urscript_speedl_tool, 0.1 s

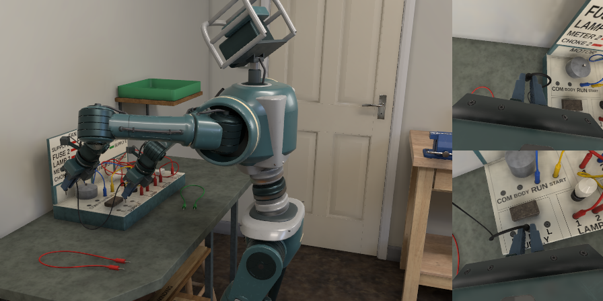R -339 598 1565, -52 82 24, 41 -1 91, 11. L -500 523 1438, -58 76 29, 45 0 89, 11. Base. Camera 701, 0 27 96, 100 -1 0

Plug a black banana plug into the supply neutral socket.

speedl(in_tool([-0.011, 0.007, 0.011, 0.00, 0.00, 0.00]), a=5) # right
rq_move(254) # right
speedl(in_tool([0.000, 0.000, 0.000, 0.00, 0.00, 0.00]), a=5) # left
rq_move(254) # left
set_base([0.000, 0.000, 0.00])
